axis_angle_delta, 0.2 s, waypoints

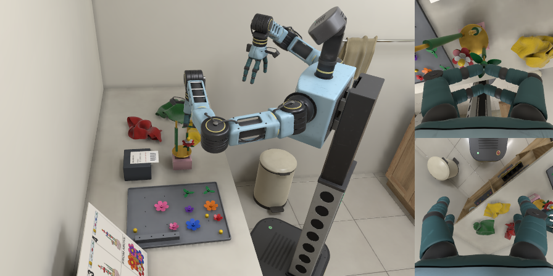R 345 -51 1189, 0 0 -100, 0 100 0, 112, tips 19 -66 131, 19 66 131, -19 66 131, -19 -66 131. L 470 242 1025, 0 0 -100, 44 -90 0, 1, tips 19 9 109, 19 -9 109, -19 -6 108, -19 6 108. Base. Camera -180 1256 1855, 40 -70 -59, -85 -53 6

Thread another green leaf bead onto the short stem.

right position: 0.0 0.0 0.0; rotation: 0.51 -0.86 0.04 0.1
left position: 0.0 0.0 -0.7; rotation: -0.03 -0.02 1.00 0.9; gripper: 0.0; thumb: 0.0 -0.4 -0.2; index: 0.0 0.5 -0.4; middle: 0.0 0.4 -0.3; ring: 0.0 -0.5 -0.3
base: 0.0 0.0 0.0
